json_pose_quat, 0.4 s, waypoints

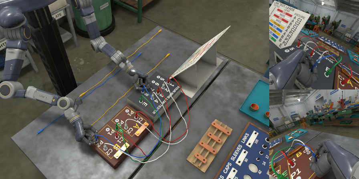R 691 -270 70, 72 41 -56, 55 -83 9, 0, tips 20 36 106, 19 57 107, 7 45 63, -10 43 55, -22 42 51. L 676 94 97, 66 -52 -54, -63 -77 -3, 0, tips 19 -36 106, 19 -57 107, 7 -45 63, -10 -43 56, -22 -42 51. Base. Camera 1149 -499 1058, -42 46 -78, 74 67 -1
{"right": {"position": [0.691, -0.270, 0.070], "rotation": [0.095, -0.840, -0.275, -0.458], "gripper": 0.000, "thumb": [0.020, 0.036, 0.106], "index": [0.019, 0.057, 0.107], "middle": [0.007, 0.045, 0.063], "ring": [-0.010, 0.043, 0.055], "little": [-0.022, 0.042, 0.051]}, "left": {"position": [0.676, 0.094, 0.097], "rotation": [0.150, 0.824, -0.302, 0.455], "gripper": 0.000, "thumb": [0.019, -0.036, 0.106], "index": [0.019, -0.057, 0.107], "middle": [0.007, -0.045, 0.063], "ring": [-0.010, -0.043, 0.056], "little": [-0.022, -0.042, 0.051]}, "base": [0.000, 0.000, 0.000]}

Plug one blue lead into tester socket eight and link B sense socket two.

{"right": {"position": [0.690, -0.271, 0.069], "gripper": 0.006, "thumb": [0.021, 0.032, 0.107], "index": [0.019, 0.060, 0.107], "little": [-0.021, 0.042, 0.051]}, "left": {"position": [0.675, 0.094, 0.097], "rotation": [0.151, 0.824, -0.302, 0.455], "gripper": 0.006, "thumb": [0.019, -0.031, 0.107], "index": [0.018, -0.059, 0.107], "ring": [-0.011, -0.044, 0.055], "little": [-0.022, -0.042, 0.050]}}
